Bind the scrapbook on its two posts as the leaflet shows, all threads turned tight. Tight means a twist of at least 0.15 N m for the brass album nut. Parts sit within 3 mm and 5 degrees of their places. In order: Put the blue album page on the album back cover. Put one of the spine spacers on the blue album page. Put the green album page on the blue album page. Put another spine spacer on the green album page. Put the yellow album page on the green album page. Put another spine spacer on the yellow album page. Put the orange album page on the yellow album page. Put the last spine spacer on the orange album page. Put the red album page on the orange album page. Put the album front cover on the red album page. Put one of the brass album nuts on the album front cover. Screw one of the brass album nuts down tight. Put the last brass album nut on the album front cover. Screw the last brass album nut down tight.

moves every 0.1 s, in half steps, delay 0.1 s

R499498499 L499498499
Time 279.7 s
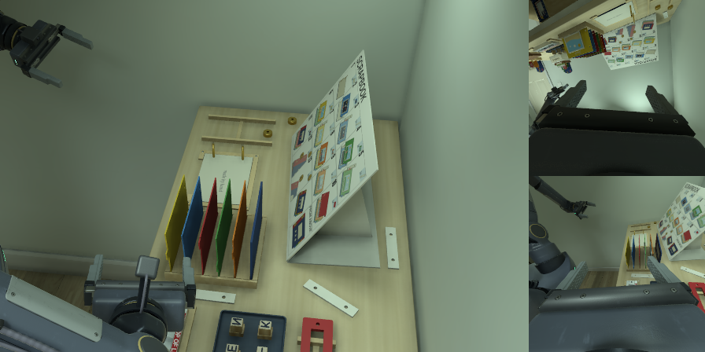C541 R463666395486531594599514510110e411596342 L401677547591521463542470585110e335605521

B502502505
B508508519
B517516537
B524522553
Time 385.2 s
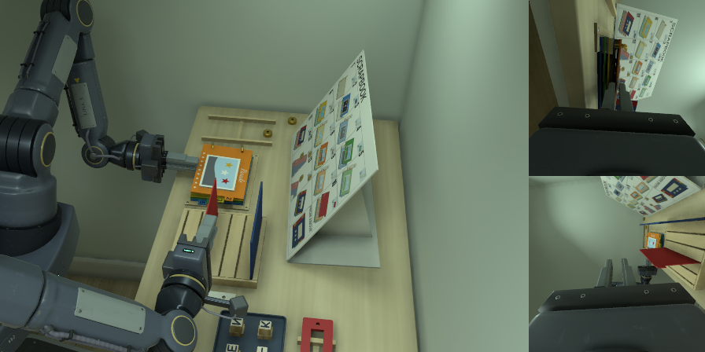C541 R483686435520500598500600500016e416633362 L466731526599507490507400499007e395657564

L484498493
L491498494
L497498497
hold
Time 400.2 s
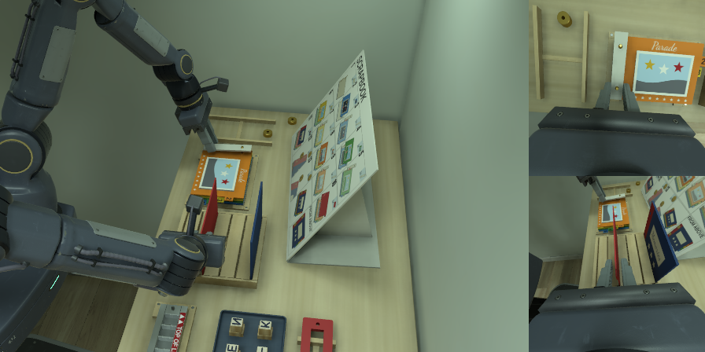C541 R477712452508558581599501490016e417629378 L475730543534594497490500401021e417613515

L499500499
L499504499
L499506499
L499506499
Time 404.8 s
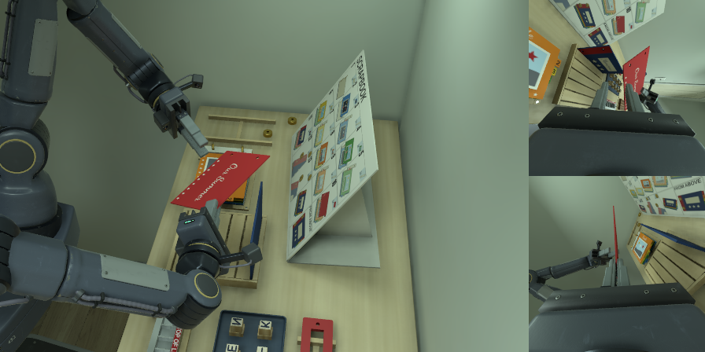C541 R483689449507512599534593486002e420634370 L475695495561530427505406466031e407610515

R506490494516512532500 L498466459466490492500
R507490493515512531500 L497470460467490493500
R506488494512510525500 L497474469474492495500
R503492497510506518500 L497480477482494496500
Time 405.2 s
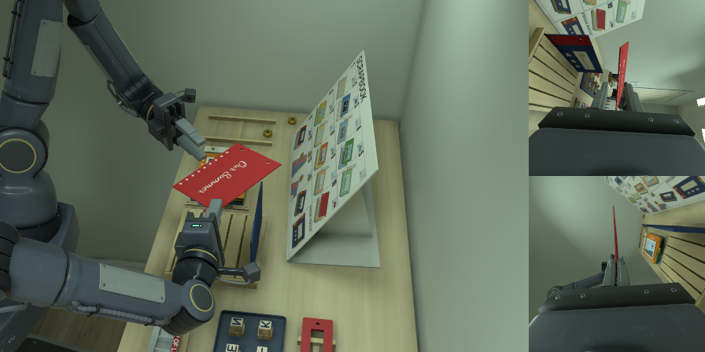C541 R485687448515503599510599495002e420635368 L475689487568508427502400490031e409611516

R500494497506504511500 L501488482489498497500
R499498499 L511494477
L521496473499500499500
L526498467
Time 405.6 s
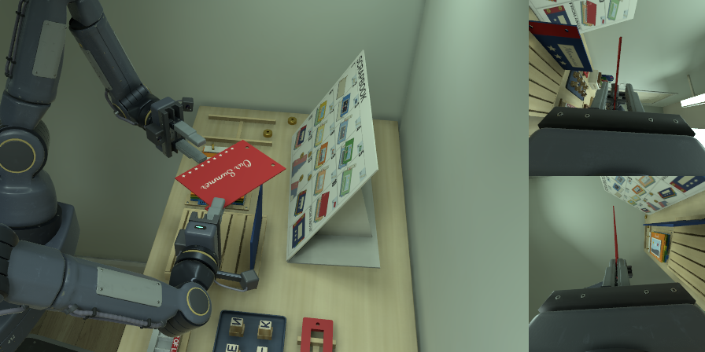C541 R486686448518500598500600500002e420635368 L476686482569500428500400500031e412612516

L525500468
L521498476
L512498484
L504498493
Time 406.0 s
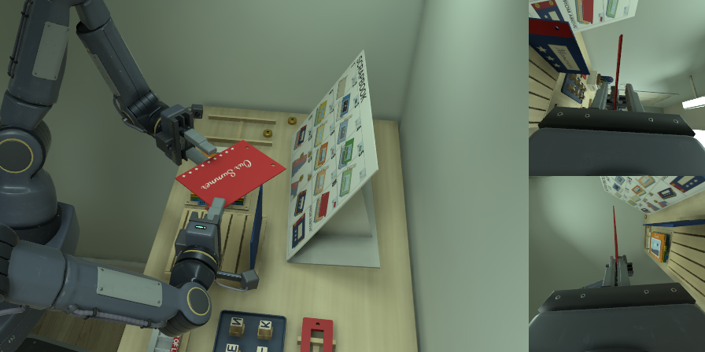C541 R486686448518500598500600500002e420635368 L482686476570500428500400500031e415612515

hold
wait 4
R497498497
hold
L497500500
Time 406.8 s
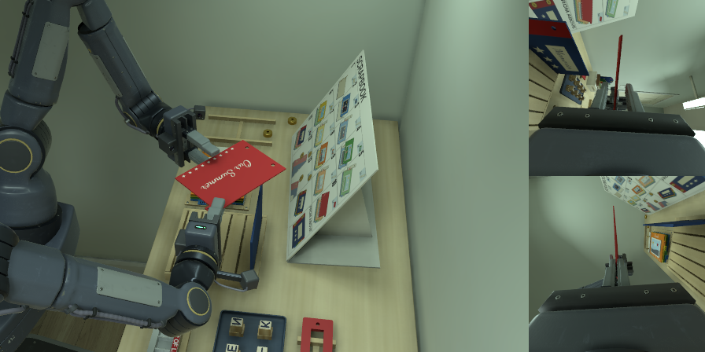C541 R486686447518500598500600500002e420635368 L482686475570500428500400500031e415612515

hold
L497498500
L496498499500500500469
hold
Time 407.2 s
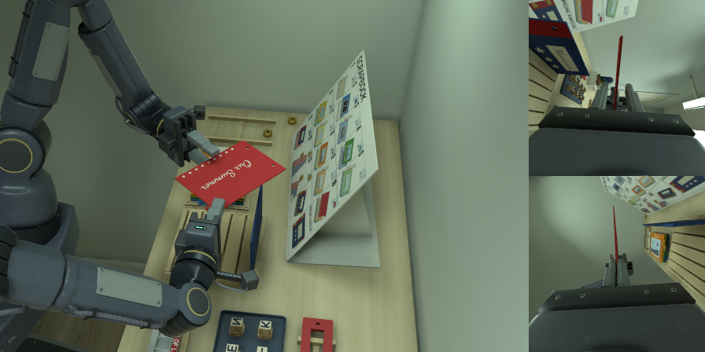C541 R486686447518500598500600500002e420635368 L482686476570500428500400500031e415612515

hold
hold
hold
hold
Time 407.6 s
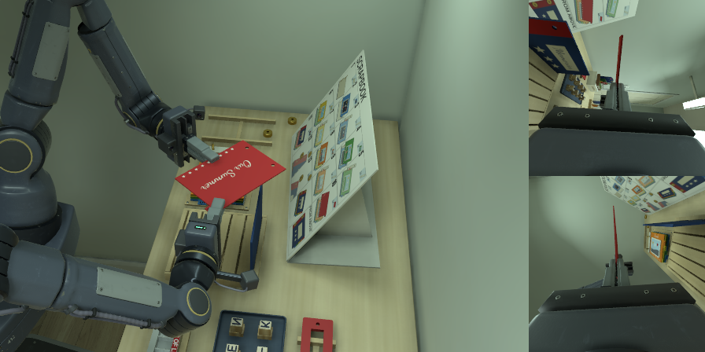C541 R486686447518500598500600500002e420635368 L482686475570500428500400500002e415612515

hold
hold
R497498500500500500513
hold
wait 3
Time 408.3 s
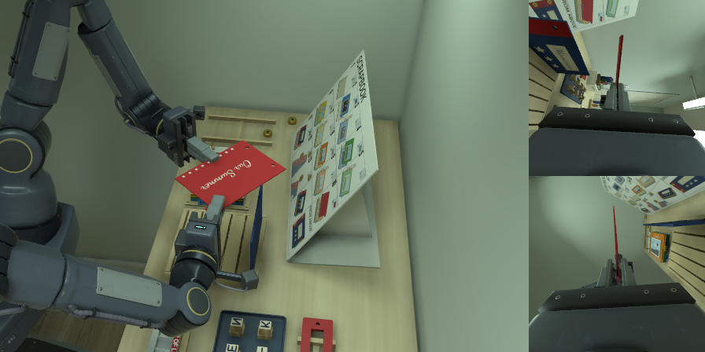C541 R486686448518500598500600500015e420635368 L482686475570500428500400500001e415612515

hold
R496498490
R494498477
R491498461 L496500507500496500500
R488500452 L493508524500490500500
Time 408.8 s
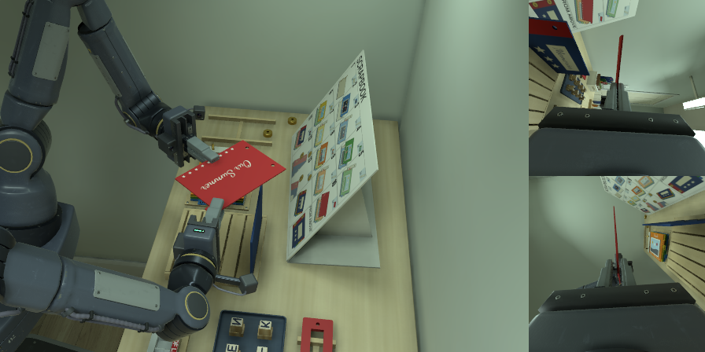C541 R485686445518500598500600500015e419634367 L482686476570500428500400500001e415612515

R488498452 L488516544499482501500
R489498462 L484526562499474501500
R493498476 L481530577499468501500
L480534587499464504500
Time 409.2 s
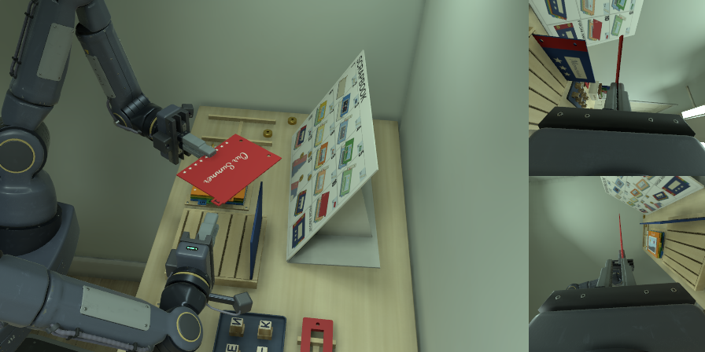C541 R483686436518500598500600500015e417633362 L480691486580500440501400501001e416613517

L477536589499464504500
L477536589499464501500
L477536589499464501500
L477538589499464504500
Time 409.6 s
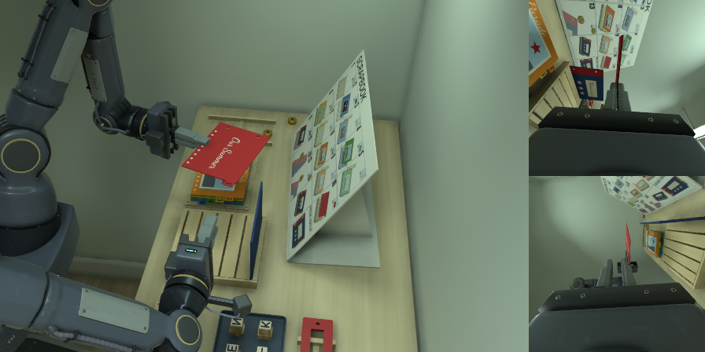C541 R483686435518500598500600500015e416633362 L475698505593502463503400502001e421618522

L477548584499466504500
L479564574499468501500
R499500499 L482578555499476501500
L489584531500486500500e542600563
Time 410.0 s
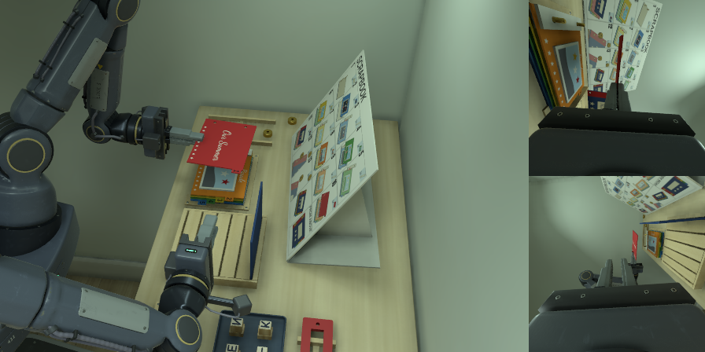C541 R483686435518501598500600499015e416633362 L471710522599504485505400504001e429629530

L495576514500494500500e515586562
L497552503e495558548
L497530497e492534531
L497512497
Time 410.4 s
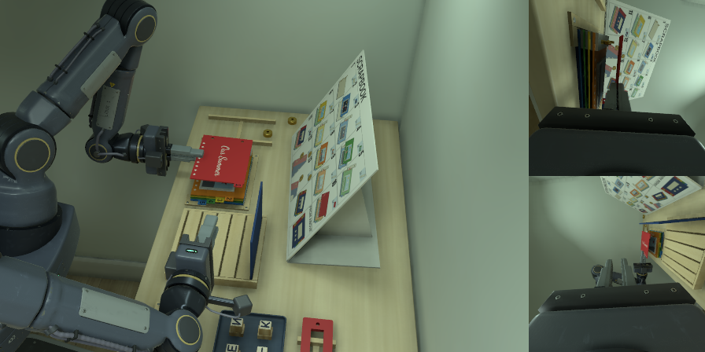C541 R483686435518501598500600499015e416634362 L470724525599504490504400505001e434647542

hold
L499498499
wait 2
L499500499
L497504497e494506509
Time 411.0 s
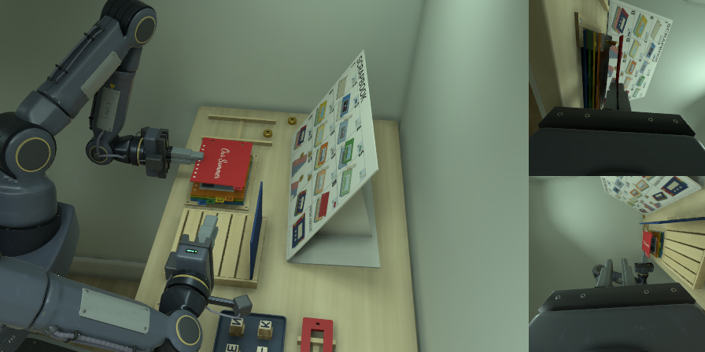C541 R483686435518500598500600500015e417634362 L470725525599504489505400505001e433649544

L497508497e488508516
L497508500e488510516
L499508499e496510510
L499508499
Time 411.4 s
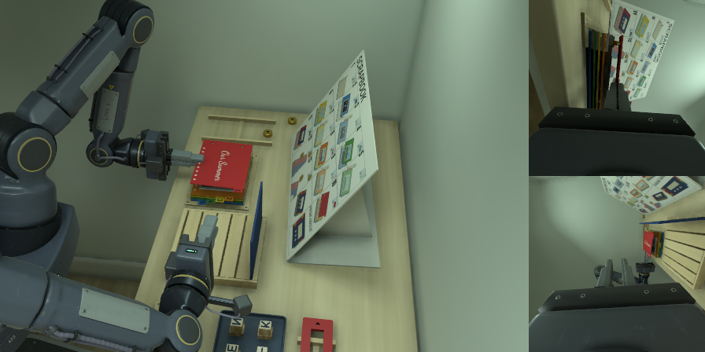C541 R483686435518500598500600499015e416634362 L470727525599504489505400505001e432651546

L499508499
L499508499
hold
hold
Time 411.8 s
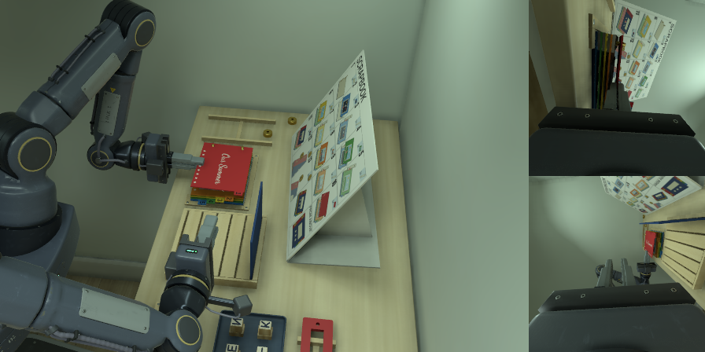C541 R483686435518500598500600499015e417634362 L471729525599504489505400505001e432653548

hold
L496498499500500500510
L496498499500500500507
hold
L499498499
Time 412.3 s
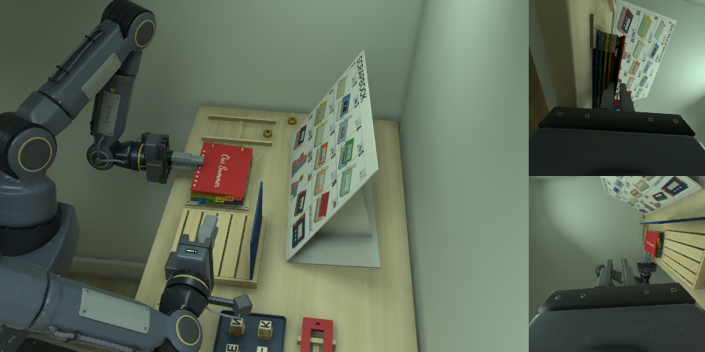C541 R483686435518500598500600500015e416634362 L470729525599504489505400505011e432653548

hold
hold
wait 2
L494496497
L484496493e487502510
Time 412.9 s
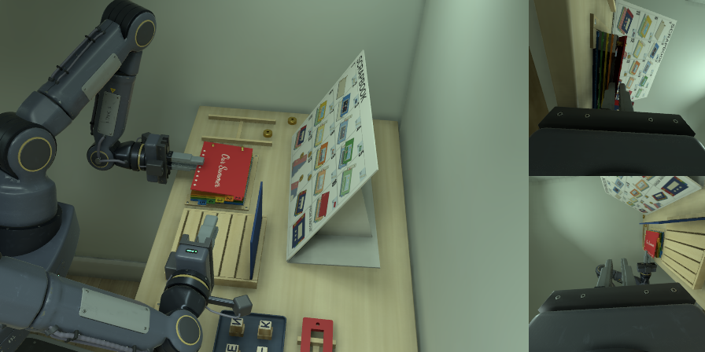C541 R483686435518500598500600500015e417634362 L470729525599504489505400505007e432653548

L476496490e480504517
L473496491e479506519
L476496490e482506516
L479498490e483506514
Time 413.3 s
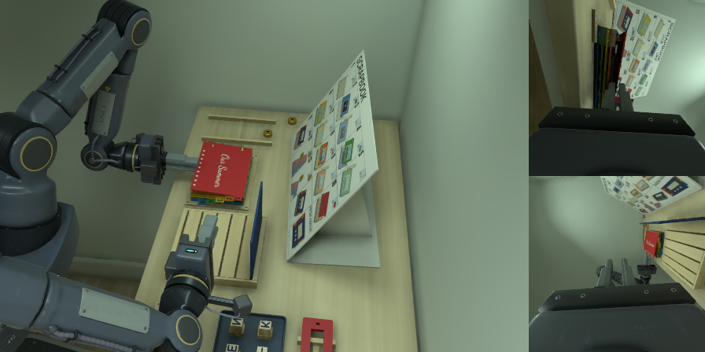C541 R483686435518500598500600499015e417633362 L467729523599504490505400505007e429654550

L483498492e483506512
L490498496
hold
hold
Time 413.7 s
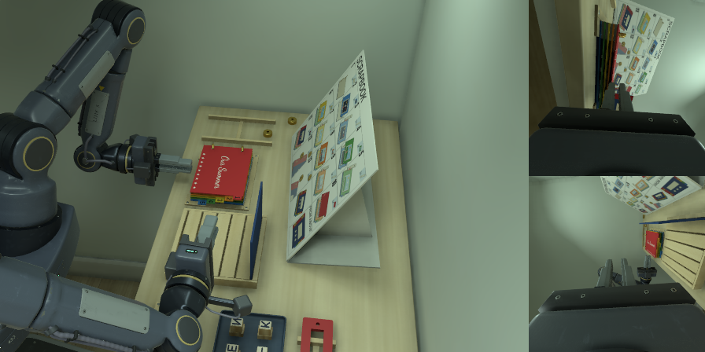C541 R483686435518500598500600500015e416634362 L464729522599504489505400505007e426655553

R499500499498498493500 L499480499500500500519
R501504499496496487500 L499458499
R504506499491494480500 L498434493501504499500
R506510500487490473500 L500418483501510499500
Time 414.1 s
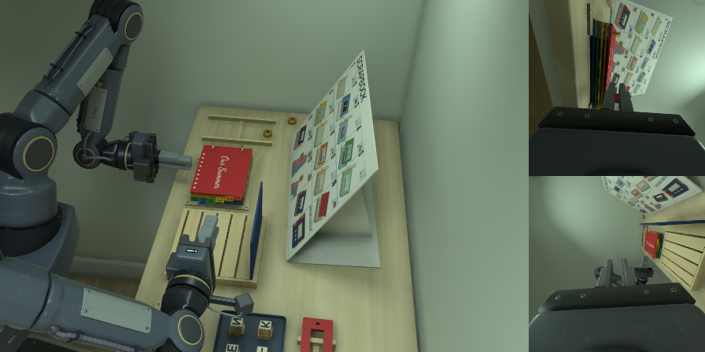C541 R484686435517501599504600498015e417634362 L464725522599504489505400505007e424650551

R507510501485488469500 L505418466501520499500
R506512500485488469500 L508428452500528497500
R508512500487490468500 L509436442501534496500
R508512500485490466500 L509444439501536496500
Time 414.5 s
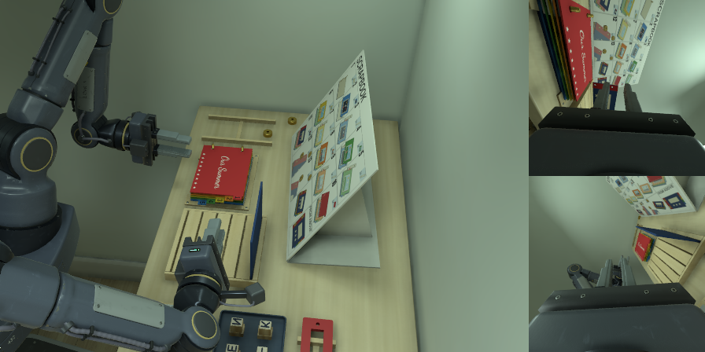C541 R486689435510508599525596490015e419636364 L465709516597504477505400504026e418631540

R508512500484488468500 L508448440501536496500
R508510500484488468500 L508450440501536496500
R508512500484488468500 L506450442501536496500
R507512498485490469500 L506450442501536496500
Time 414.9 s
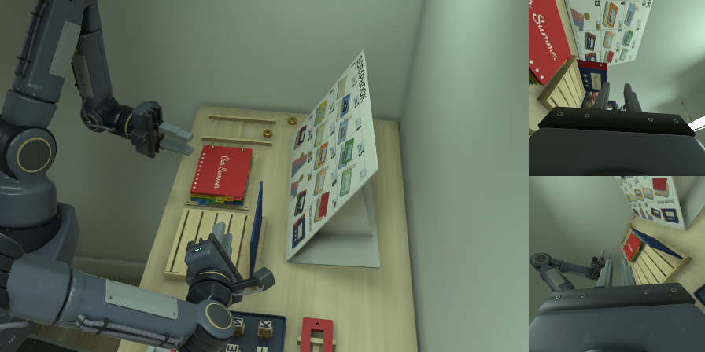C541 R488692436505517598548586483015e421638366 L467698503588501453503400502026e412619530

R508512500485488466500 L503452445501534496500
R508512500485488466500e509502517 L503458450501530499500
R510512498485488466500e507500518 L502468463501522499500
R510512498485490469500 L501476476500514497500
